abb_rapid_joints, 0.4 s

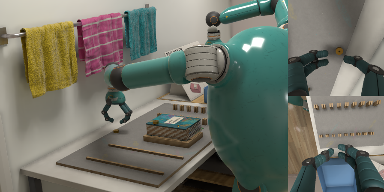R joints 109 74 -98 103 -71 78 -154, 457 -266 225, 0 1 -100, 94 34 0, 8, tips 0 -13 145, 12 13 147, -12 12 146. L joints 78 36 -63 54 -103 86 63, 599 204 59, 0 1 -100, 85 53 1, 34, tips 0 26 129, 12 -25 131, -12 -25 131. Torso joints 483. Base. Camera -927 1153 655, 78 -57 -26, -60 -80 -7
T_ROB_R: MoveAbsJ [109.4,74.5,-97.5,102.6,-71.1,78.2,-154.0], vmax, fine, tool0;
T_ROB_R: g_MoveTo 8.5;
T_ROB_R: Set_thumb [0.0,-13.2,145.1];
T_ROB_R: Set_index [11.5,12.6,146.6];
T_ROB_R: Set_middle [-11.5,12.1,146.4];
T_ROB_L: MoveAbsJ [77.9,36.4,-62.9,53.7,-102.9,85.5,63.4], vmax, fine, tool0;
T_ROB_L: g_MoveTo 33.6;
T_ROB_L: Set_thumb [0.0,25.7,129.3];
T_ROB_L: Set_index [11.5,-25.1,130.7];
T_ROB_L: Set_middle [-11.5,-24.8,130.9];
Set_torso [483.3];
Set_base [0.0,0.0,0.0];

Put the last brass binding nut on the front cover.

T_ROB_R: g_MoveTo 8.7;
T_ROB_R: Set_thumb [0.0,-13.5,145.2];
T_ROB_R: Set_index [11.5,12.3,146.7];
T_ROB_R: Set_middle [-11.5,12.4,146.6];
T_ROB_L: MoveAbsJ [77.8,35.9,-63.0,52.3,-103.1,84.9,62.3], vmax, fine, tool0;
T_ROB_L: g_MoveTo 33.3;
T_ROB_L: Set_thumb [0.0,25.6,129.4];
T_ROB_L: Set_index [11.5,-25.7,130.8];
T_ROB_L: Set_middle [-11.5,-24.7,130.9];
Set_base [0.0,0.2,0.0];
